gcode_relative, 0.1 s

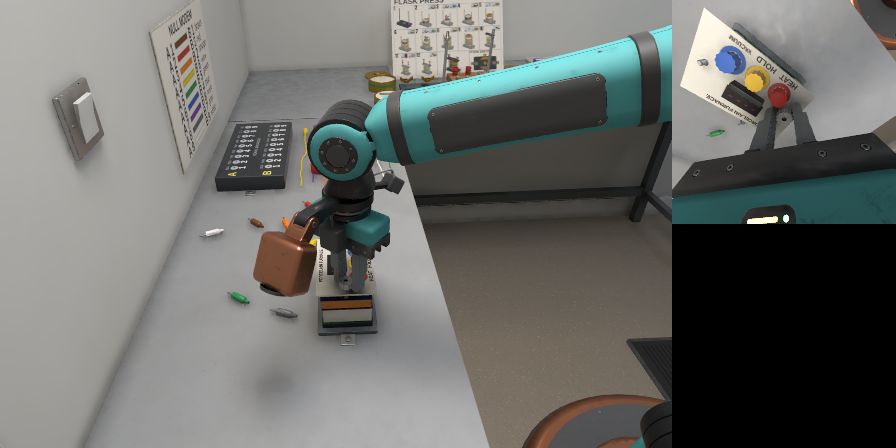R 614 56 901, 1 0 -100, -95 31 -1, 24. Base. Camera 421 576 1372, 31 -77 -56, -94 -35 -4

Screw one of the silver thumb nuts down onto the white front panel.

G91 G1 X4.8 Y10.0 Z0.1 A0.0 B0.0 C0.0 S22.9
